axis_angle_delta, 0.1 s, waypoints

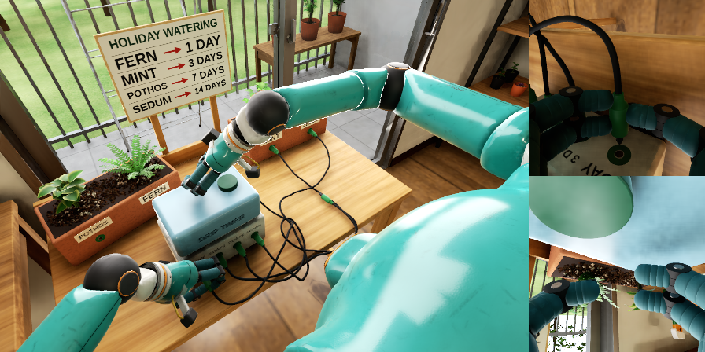R 509 121 186, 47 50 -73, -72 69 1, 26, tips 0 -22 130, 12 21 131, -12 21 131. L 352 183 33, 7 -55 -83, 8 83 -55, 8, tips 0 15 129, 12 -11 129, -12 -10 130. Base. Camera 48 233 616, 61 -38 -70, -55 -83 -2

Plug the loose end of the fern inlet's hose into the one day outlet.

right position: 0.1 -0.1 0.1; gripper: 2.7; thumb: 0.0 0.0 0.0; index: 0.0 0.1 0.0; middle: 0.0 0.0 0.0
left position: 0.1 0.0 0.1; rotation: 0.17 0.66 0.73 0.7; gripper: 0.0; thumb: 0.0 -0.9 -0.5; index: 0.0 0.9 -0.5; middle: 0.0 0.8 -0.4
base: 0.0 0.0 0.0
